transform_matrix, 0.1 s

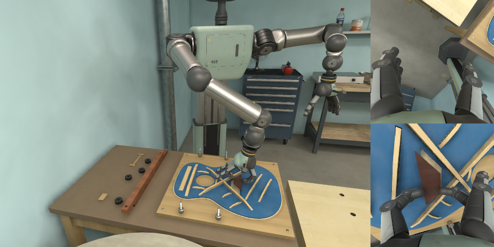R 495 -44 40, -8 -20 -98, -39 -89 22, 29, tips 0 -25 129, 23 90 139, 0 21 131, -23 92 138. L 371 415 276, -1 1 -100, 0 -100 -1, 126, tips 0 76 145, 23 -74 147, 0 -74 147, -23 -74 147. Base. Camera 1226 -391 670, -90 15 -41, 17 98 -3
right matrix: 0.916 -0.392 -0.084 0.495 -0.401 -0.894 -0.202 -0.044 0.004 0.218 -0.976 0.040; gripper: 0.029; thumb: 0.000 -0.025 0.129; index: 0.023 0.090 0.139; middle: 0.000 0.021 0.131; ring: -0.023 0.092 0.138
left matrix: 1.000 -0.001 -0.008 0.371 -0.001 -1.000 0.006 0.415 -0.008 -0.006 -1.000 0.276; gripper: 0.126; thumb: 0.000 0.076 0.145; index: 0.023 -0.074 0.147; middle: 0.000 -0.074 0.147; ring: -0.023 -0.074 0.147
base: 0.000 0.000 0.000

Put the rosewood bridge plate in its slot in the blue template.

right matrix: 0.912 -0.392 -0.119 0.496 -0.409 -0.892 -0.192 -0.046 -0.031 0.223 -0.974 0.040; gripper: 0.014; thumb: 0.000 -0.020 0.128; index: 0.023 0.091 0.139; middle: 0.000 0.015 0.129
left matrix: 1.000 -0.001 -0.007 0.371 -0.001 -1.000 0.006 0.415 -0.008 -0.006 -1.000 0.276
